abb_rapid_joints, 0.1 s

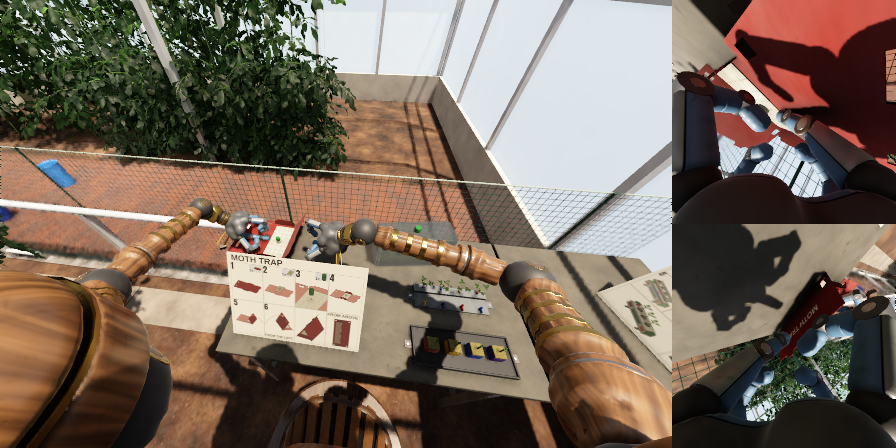R joints 29 61 -99 105 47 -45 18, 643 192 917, 29 65 -70, 29 64 71, 15, tips 0 0 179, 34 0 132, 0 34 132, -34 0 132. L joints 71 60 -91 66 110 -73 -91, 691 442 833, 16 -70 -69, -16 67 -72, 12, tips 0 -3 177, 35 0 132, 0 -35 132, -34 0 132. Torso joints 388. Base. Camera 115 16 1631, 66 12 -74, 17 -98 0
T_ROB_R: MoveAbsJ [28.6,60.8,-99.0,104.7,46.6,-45.4,18.1], vmax, fine, tool0;
T_ROB_R: g_MoveTo 14.6;
T_ROB_R: Set_thumb [0.0,0.0,179.0];
T_ROB_R: Set_index [33.8,0.4,132.1];
T_ROB_R: Set_middle [0.2,34.2,132.3];
T_ROB_R: Set_ring [-33.9,-0.1,132.5];
T_ROB_L: MoveAbsJ [71.1,60.1,-91.5,66.4,110.2,-72.8,-91.3], vmax, fine, tool0;
T_ROB_L: g_MoveTo 12.1;
T_ROB_L: Set_thumb [0.0,-2.9,177.1];
T_ROB_L: Set_index [34.6,-0.3,132.1];
T_ROB_L: Set_middle [0.2,-34.5,132.0];
T_ROB_L: Set_ring [-34.3,-0.3,132.0];
Set_torso [387.9];
Set_base [0.0,0.0,0.0];

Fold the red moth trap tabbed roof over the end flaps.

T_ROB_R: MoveAbsJ [28.5,61.0,-99.0,104.7,46.9,-45.6,18.0], vmax, fine, tool0;
T_ROB_R: g_MoveTo 14.8;
T_ROB_R: Set_thumb [0.0,-0.4,179.0];
T_ROB_R: Set_index [33.9,0.4,132.0];
T_ROB_R: Set_middle [0.2,34.3,132.5];
T_ROB_R: Set_ring [-34.0,-0.1,132.4];
T_ROB_L: MoveAbsJ [71.5,59.6,-91.8,67.7,109.4,-72.1,-90.4], vmax, fine, tool0;
T_ROB_L: g_MoveTo 15.4;
T_ROB_L: Set_thumb [0.0,0.2,179.0];
T_ROB_L: Set_index [34.6,-0.3,132.3];
T_ROB_L: Set_middle [0.2,-34.5,132.1];
T_ROB_L: Set_ring [-33.9,-0.2,131.5];
